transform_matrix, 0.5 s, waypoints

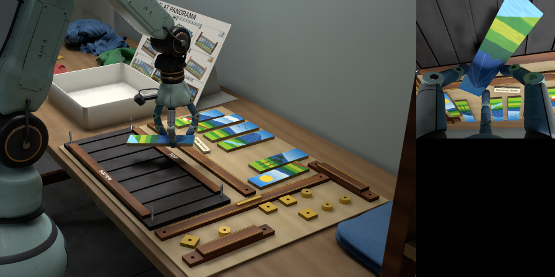R 385 41 897, 2 -4 -100, 63 78 -2, 62, tips 0 -43 147, 33 19 146, -32 19 146. Base. Camera -339 -1172 1561, 51 75 -43, 83 -56 2
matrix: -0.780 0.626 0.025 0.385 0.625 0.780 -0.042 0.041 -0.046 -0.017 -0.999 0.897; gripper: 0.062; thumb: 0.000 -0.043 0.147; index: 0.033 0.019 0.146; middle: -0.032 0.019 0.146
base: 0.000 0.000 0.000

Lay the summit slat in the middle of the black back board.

matrix: -0.999 0.011 0.052 0.325 0.011 1.000 -0.015 0.065 -0.052 -0.015 -0.999 0.870; gripper: 0.047; thumb: 0.000 -0.033 0.145; index: 0.032 0.013 0.145; middle: -0.031 0.013 0.145
